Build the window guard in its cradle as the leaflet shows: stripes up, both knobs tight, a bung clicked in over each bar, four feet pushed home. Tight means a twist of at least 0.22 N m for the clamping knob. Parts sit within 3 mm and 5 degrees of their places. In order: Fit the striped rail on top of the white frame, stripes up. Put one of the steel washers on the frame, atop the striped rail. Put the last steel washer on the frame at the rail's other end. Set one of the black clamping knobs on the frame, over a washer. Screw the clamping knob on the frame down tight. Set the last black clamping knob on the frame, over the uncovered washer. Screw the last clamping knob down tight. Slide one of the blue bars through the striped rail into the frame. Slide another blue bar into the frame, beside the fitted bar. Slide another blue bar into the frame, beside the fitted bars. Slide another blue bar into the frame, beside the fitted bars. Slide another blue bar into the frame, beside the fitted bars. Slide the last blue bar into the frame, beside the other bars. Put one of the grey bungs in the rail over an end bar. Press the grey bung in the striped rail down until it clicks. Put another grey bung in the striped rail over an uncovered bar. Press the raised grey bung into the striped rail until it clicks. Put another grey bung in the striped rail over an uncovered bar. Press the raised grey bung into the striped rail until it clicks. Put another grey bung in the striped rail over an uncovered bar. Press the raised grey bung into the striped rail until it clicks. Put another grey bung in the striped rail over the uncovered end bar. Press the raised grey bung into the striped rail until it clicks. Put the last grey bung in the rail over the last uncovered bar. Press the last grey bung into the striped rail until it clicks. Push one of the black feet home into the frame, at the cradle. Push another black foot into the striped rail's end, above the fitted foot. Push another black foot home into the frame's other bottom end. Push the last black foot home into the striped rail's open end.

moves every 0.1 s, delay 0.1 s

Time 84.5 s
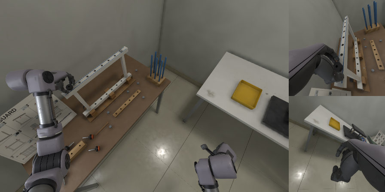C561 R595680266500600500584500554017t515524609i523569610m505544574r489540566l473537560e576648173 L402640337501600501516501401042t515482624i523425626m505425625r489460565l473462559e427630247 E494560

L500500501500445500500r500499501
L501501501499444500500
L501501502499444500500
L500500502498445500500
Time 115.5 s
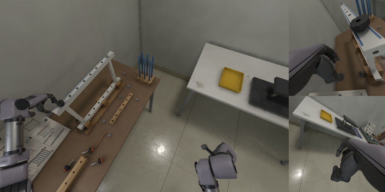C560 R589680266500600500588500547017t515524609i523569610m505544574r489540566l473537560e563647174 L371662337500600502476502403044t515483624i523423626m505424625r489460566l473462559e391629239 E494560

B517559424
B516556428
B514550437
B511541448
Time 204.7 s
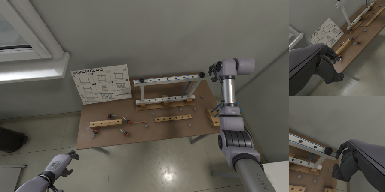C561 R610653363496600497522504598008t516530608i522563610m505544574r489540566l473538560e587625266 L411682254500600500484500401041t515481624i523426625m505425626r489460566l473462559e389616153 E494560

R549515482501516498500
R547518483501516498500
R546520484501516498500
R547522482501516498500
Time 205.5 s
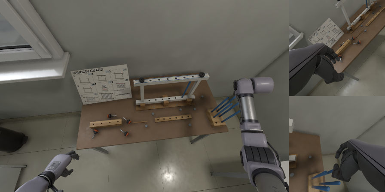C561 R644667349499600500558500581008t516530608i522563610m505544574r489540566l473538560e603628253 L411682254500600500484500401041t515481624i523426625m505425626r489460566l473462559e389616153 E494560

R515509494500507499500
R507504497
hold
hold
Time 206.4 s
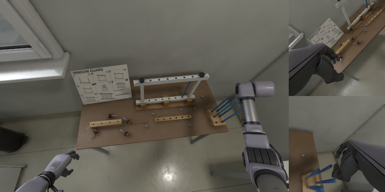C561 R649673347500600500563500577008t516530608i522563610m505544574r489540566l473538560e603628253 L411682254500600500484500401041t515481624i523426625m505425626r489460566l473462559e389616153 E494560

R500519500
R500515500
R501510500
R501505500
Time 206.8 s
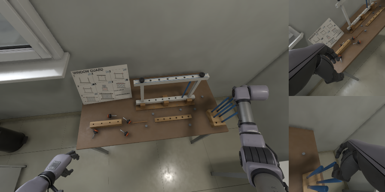C561 R649679347500600500563500577008t516530608i522563610m505544574r489540566l473538560e601628253 L411682254500600500484500401041t515481624i523426625m505425626r489460566l473462559e389616153 E494560

hold
hold
Rt500502500i500498500
Rt500505500i500495500
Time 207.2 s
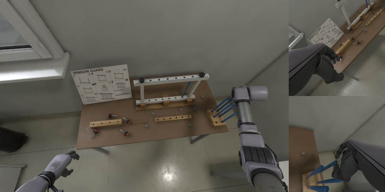C561 R649680347500600500563500577007t516531608i522562610m505544574r489540566l473538560e601628253 L411682254500600500484500401041t515481624i523426625m505425626r489460566l473462559e389616153 E494560

Rt500505500
Ri500495500
Rt500502500i500495500
Rt500498500i500499499
Rt501504497i500495496m500500499r500500499l500500499
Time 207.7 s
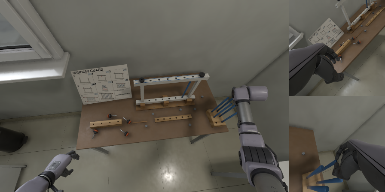C561 R649680347500600500563500577002t515534608i522557610m505544574r489540566l473538560e601628253 L411682254500600500484500401041t515481624i523426625m505425626r489460566l473462559e389616153 E494560

Rt501511494i499490493m500500497r500500497l500500497
Ri499491495
Ri499491496m500500497r500500497
Rt503512495i499490495m500500497r500500497l500500498
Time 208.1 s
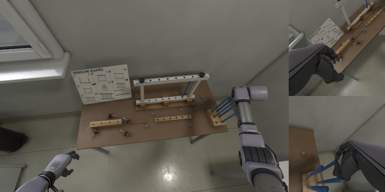C561 R649680347500600500563500577000t514535608i522555609m505544571r489540562l473538557e601628253 L411682254500600500484500401041t515481624i523426625m505425626r489460566l473462559e389616153 E494560

Rm500500497l500500498
Rt502508497i499494498m500500497r500500497l500500498
R500499500t502509495i499493496m500500497r500501497l500500498
R499489500t503511494i499491495m500500497l500501498
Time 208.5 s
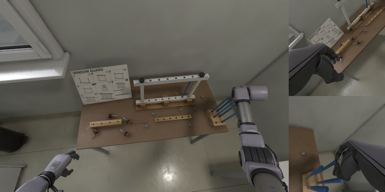C561 R649679347500600500563500577000t514535608i522555609m505544567r488541558l473538554e601628253 L411682254500600500484500401041t515481624i523426625m505425626r489460566l473462559e389616153 E494560

R500477500t503510495i500492496m500500497r500501498l500501498
R501467500t503508496i500493497m500500497r500501498l500501498
R500465501500499500500l500501498
R494462507500496500500t502510495i499492495m500501498r500501499
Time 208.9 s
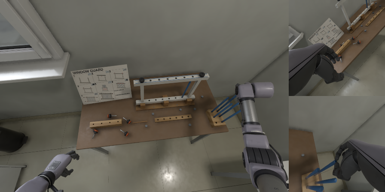C561 R649668347500600500563500578000t515535608i522555610m505544564r488542556l473539552e604627252 L411682254500600500484500401041t515481624i523426625m505425626r489460566l473462559e389616153 E494560

R489460514500492500500t502512494i499490494r500501499l500501499
R482457520500490501500t503513493i499489493
R476458522499490501500t503515492i499487492
R470457522500490500500t504516490i499486490
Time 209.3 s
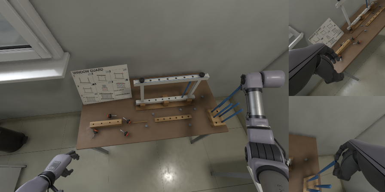C561 R640649356500600500552500586000t514535608i522555610m505545563r488543555l472540551e603622259 L411682254500600500484500401041t515481624i523426625m505425626r489460566l473462559e389616153 E494560

R469458519500491500500
R468457514500492500500t504518490i499484490
R467456511500492500500
R465456507500492500500
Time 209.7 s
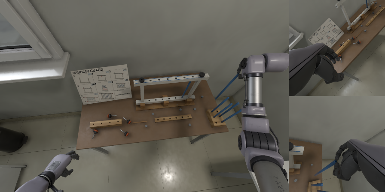C561 R629634361500600500543499590000t514535609i522555610m505545563r488543555l472540551e597618267 L411682254500600500484500401041t515481624i523426625m505425626r489460566l473462559e389616153 E494560

R465456504499493500500
R465457501499494501500
R465458499500494501500
R463457497500494500500
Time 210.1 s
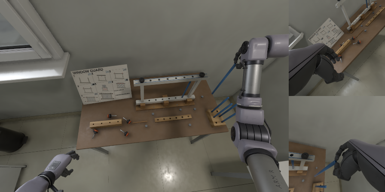C561 R613615362500600501533499594000t514535609i522555610m505545563r488543555l472540551e590614273 L411682254500600500484500401041t515481624i523426625m505425626r489460566l473462559e389616153 E494560

R463459497499494500500
R461459498499495500500
R461461498499495501500
R458462499500495501500
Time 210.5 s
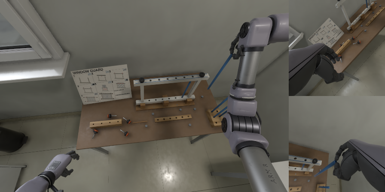C561 R599600361500600500527500596000t514535609i522555610m505545563r488543555l472540551e580608281 L411682254500600500484500401041t515481624i523426625m505425626r489460566l473462559e389616153 E494560

R458465502500496500500
R456469507499496500500
R456475513499496500500
R457484519500496500500
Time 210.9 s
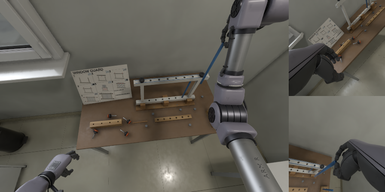C561 R581587363500600500521500598000t514535609i522555610m505545563r488543555l472540551e565598288 L411682254500600500484500401041t515481624i523426625m505425626r489460566l473462559e389616153 E494560

R462494523500497500500
R469504524500497500500
R477510522
R486514515500498500500
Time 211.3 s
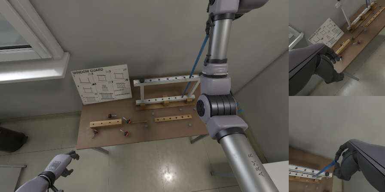C561 R568588374500600499517501599000t514535609i522555610m505545563r488543555l472540551e555592290 L411682254500600500484500401041t515481624i523426625m505425626r489460566l473462559e389616153 E494560

R493513509
R498509504
R500504501
hold
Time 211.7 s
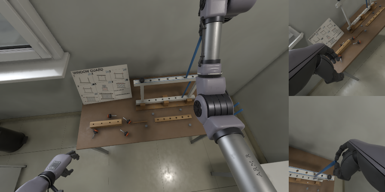C561 R566591375500600499516500599000t514535609i522555610m505545563r488543555l472540551e554593290 L411682254500600500484500401041t515481624i523426625m505425626r489460566l473462559e389616153 E494560

hold
hold
Rt506518490i499484489
hold
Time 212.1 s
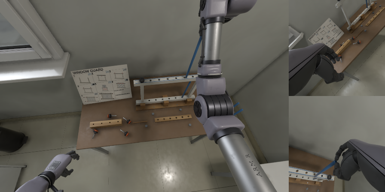C561 R567591375500600500516500599000t515535609i522555610m505545563r488543555l472540551e555593290 L411682254500600500484500401041t515481624i523426625m505425626r489460566l473462559e389616153 E494560

hold
hold
R499501503
R498503505
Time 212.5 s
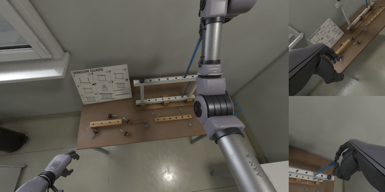C561 R566592375500600500516500599000t515535609i522555610m505545563r488543555l472540551e555593290 L411682254500600500484500401041t515481624i523426625m505425626r489460566l473462559e389616153 E494560

R498503506
R498503505
R498503505
R498505504
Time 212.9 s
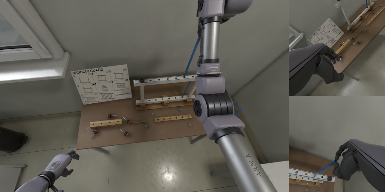C561 R566593378500600499516501599000t515535609i522555610m505545563r488543555l472540551e554592290 L411682254500600500484500401041t515481624i523426625m505425626r489460566l473462559e389616153 E494560

R499506502
R500507501
R500505500
R500505499500500500500
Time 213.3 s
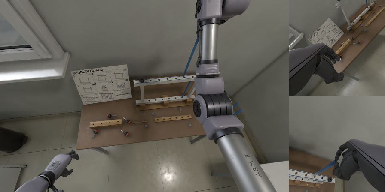C561 R565594379500600500516500599000t515535609i522555610m505545563r488543555l472540551e554593290 L411682254500600500484500401041t515481624i523426625m505425626r489460566l473462559e389616153 E494560

R500505499
hold
hold
R500502499
R500499499
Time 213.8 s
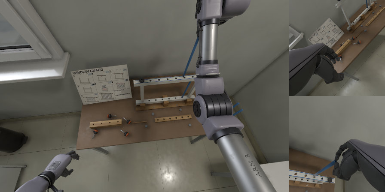C561 R565594378500600500516500599000t515535609i522555610m505545563r488543555l472540551e554593290 L411683254500600500484500401041t515481624i523426625m505425626r489460566l473462559e389616153 E494560

R500497499
R500495500
R500495500
hold
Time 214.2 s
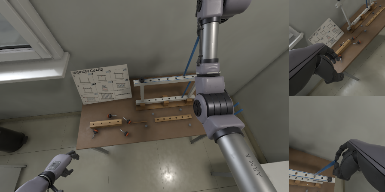C561 R566593378500600500516500599000t515535609i522555610m505545563r488543555l472540551e554592290 L411682254500600500484500401041t515481624i523426625m505425626r489460566l473462559e389616153 E494560

hold
hold
hold
R501500498
R502501495
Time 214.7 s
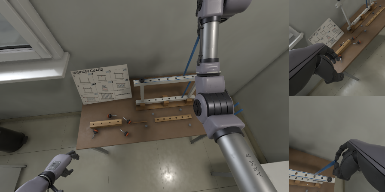C561 R566593378500600500516500599000t515535609i522555610m505545563r488543555l472540551e554592290 L411682254500600500484500401041t515481624i523426625m505425626r489460566l473462559e389616153 E494560

R503502494
R503503495
R502505497
R501506499
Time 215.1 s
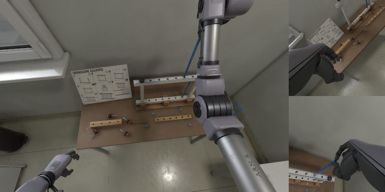C561 R566594376500600500516500599000t515535609i522555610m505545563r488543555l472540551e555595289 L411682254500600500484500401041t515481624i523426625m505425626r489460566l473462559e389616153 E494560

R500505500
hold
hold
hold
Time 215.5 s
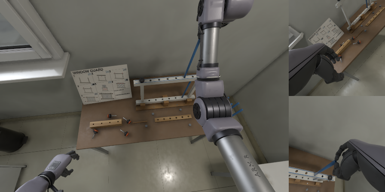C561 R567595376500600500516500599000t515535609i522555610m505545563r488543555l472540551e555596289 L411682254500600500484500401041t515481624i523426625m505425626r489460566l473462559e389616153 E494560

R502508499500500501500
R504518499
R504533498500500501500
R501542499
R499551500
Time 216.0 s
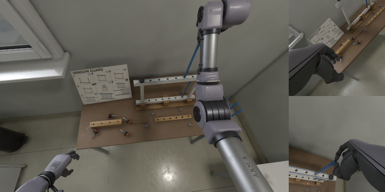C561 R568604376499600500516500599000t515535609i522555610m505545563r488543555l472540551e556604286 L411682254500600500484500401041t515481624i523426625m505425626r489460566l473462559e389616153 E494560

R499554500
R500556500
R500554500
R500556500
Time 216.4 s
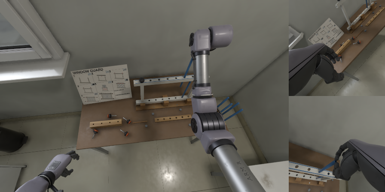C561 R568630376499600500516500599000t515535609i522555610m505545563r488543555l472540551e557616279 L411682254500600500484500401041t515481624i523426625m505425626r489460566l473462559e389616153 E494560

R500554500
R500553500
R500549500501500500500
R500539500t505519488
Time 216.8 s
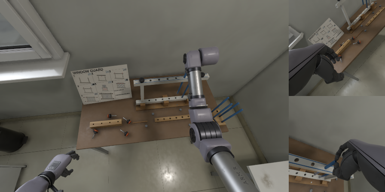C561 R568649376499600500516500599000t515535609i522555610m505545563r488543555l472540551e557624274 L411682254500600500484500401041t515481624i523426625m505425626r489460566l473462559e389616153 E494560

R500526500
R500512500
R500505500
hold
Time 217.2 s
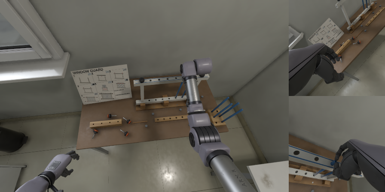C561 R568659375499600500516500599000t515535609i522555610m505545563r488543555l472540551e557626272 L411682254500600500484500401041t515481624i523426625m505425626r489460566l473462559e389616153 E494560

hold
hold
R500502501
R501505501
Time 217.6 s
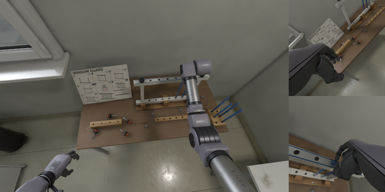C561 R568659376499600501516500599000t515535609i522555610m505545563r488543555l472540551e557626272 L411682254500600500484500401041t515481624i523426625m505425626r489460566l473462559e389616153 E494560

R501506500500500501500
R501507500
R500507500
R500506500
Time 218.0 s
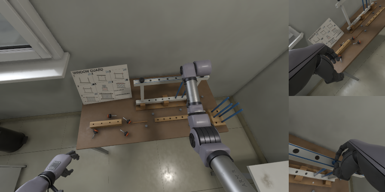C561 R568662376498600501516500599000t515535609i522555610m505545563r488543555l472540551e558626272 L411682254500600500484500401041t515481624i523426625m505425626r489460566l473462559e389616153 E494560

R500504500
hold
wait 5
Rt502510495i499492495
Rt500500499i500499500
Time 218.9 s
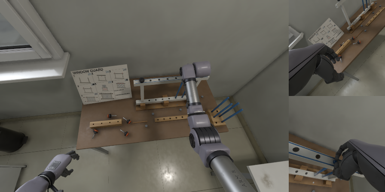C561 R568663376498600501516500599000t515535609i522555610m505545563r488543555l472540551e558626272 L411682254500600500484500401041t515481624i523426625m505425626r489460566l473462559e389616153 E494560

Rt500499500i500501500
hold
Rt500498500i500503500m500500501r500500501l500500501
Rt500495500i500506500m500499505r500499505l500499504
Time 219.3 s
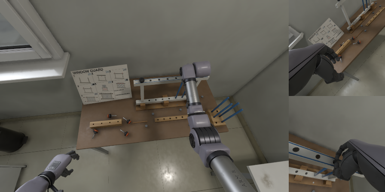C561 R568663376498600501516500599001t515534609i522556610m505545563r488543556l472540551e558626272 L411682254500600500484500401041t515481624i523426625m505425626r489460566l473462559e389616153 E494560

Rm500499506r500499506l501498505
Rt500498499i500504499m500500506r500499505l501498506
Rm500500506r500499505
Rm500500505r500499504l500500503
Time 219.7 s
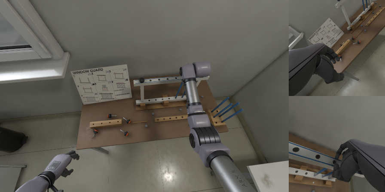C561 R568663376498600501516500599007t515531608i522562610m505544570r489541562l473538558e558626272 L411682254500600500484500401041t515481624i523426625m505425626r489460566l473462559e389616153 E494560

R500494500i500501500r500499504
R500482500m500500502l500500501
R510477496500501500500t500499501
R527482489500503500500
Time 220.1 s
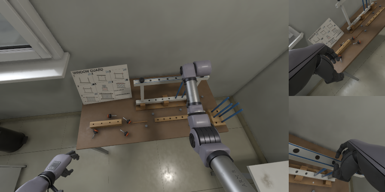C561 R569657375498600501516499599008t515531608i522563610m505544574r489540566l473538559e558626272 L411682254500600500484500401041t515481624i523426625m505425626r489460566l473462559e389616153 E494560

R542491481499506499500
R548495477499507500500
R549497476500507500500
R550498475500507500500
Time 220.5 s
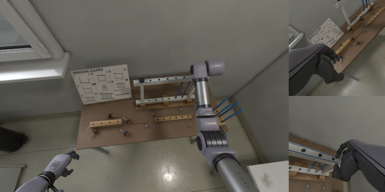C561 R587654367498600501525500597009t515530609i522563610m505544574r489540566l473538559e571631266 L411682254500600500484500401041t515481624i523426625m505425626r489460566l473462559e389616153 E494560

R549501474500507500500
R549503474499508500500
R548507474499508500500
R549510474499509499500
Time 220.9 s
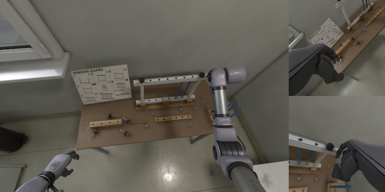C561 R607655356499600501535500594009t515530609i522563610m505544574r489540566l473538559e587634257 L411682254500600500484500401041t515481624i523426625m505425626r489460566l473462559e389616153 E494560

R548513475500509499500
R546515476500509500500
R548517477500510500500
R549518479500511500500
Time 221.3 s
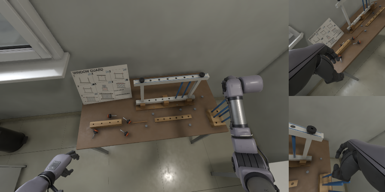C561 R626661346499600500547500588009t515530609i522563610m505544574r489540566l473538559e601634246 L411682254500600500484500401041t515481624i523426625m505425626r489460566l473462559e389616153 E494560

R549518481500511500500
R545516483500510499500
R539514485500509499500
R530512489500508500500
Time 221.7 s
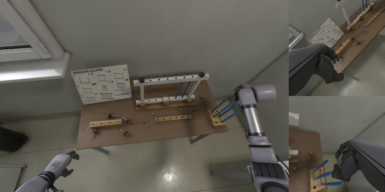C561 R643667339500600500558500581009t515530609i522563610m505544574r489540566l473538559e611630239 L411682254500600500484500401041t515481624i523426625m505425626r489460566l473462559e389616153 E494560

R518507494500505500500
hold
R502501499
hold
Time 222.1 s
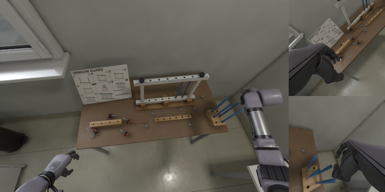C561 R649670336500600500563500578009t515530609i522563610m505544574r489540566l473538559e612629238 L411682254500600500484500401041t515481624i523426625m505425626r489460566l473462559e389616153 E494560

hold
hold
R500508500
R501517499
R500521499
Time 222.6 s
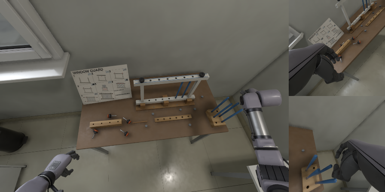C561 R650673336500600500563500578009t515530609i522563610m505544574r489540566l473538559e611630238 L411682254500600500484500401041t515481624i523426625m505425626r489460566l473462559e389616153 E494560

R500520499
R500515500
R500510500
hold
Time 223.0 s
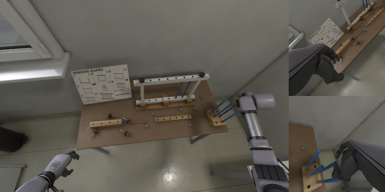C561 R650680336500600500563500578009t515530609i522563610m505544574r489540566l473538559e609632239 L411682254500600500484500401041t515481624i523426625m505425626r489460566l473462559e389616153 E494560

hold
R500500500
Rt501504500i500496500
Rt500506500i499495500
Ri499495500
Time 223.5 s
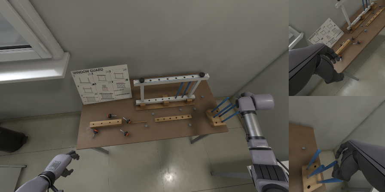C561 R650680336500600500563500578004t516533609i522560610m505544574r489540566l473538559e609632239 L411682254500600500484500401041t515481624i523426625m505425626r489460566l473462559e389616153 E494560

Ri500495500
Rt500498499i500499499
Rt501504496i499494496m500500499r500500499l500500499
Rt502511494i499489493m500500497r500500497l500500497
Rt503516492i499487492
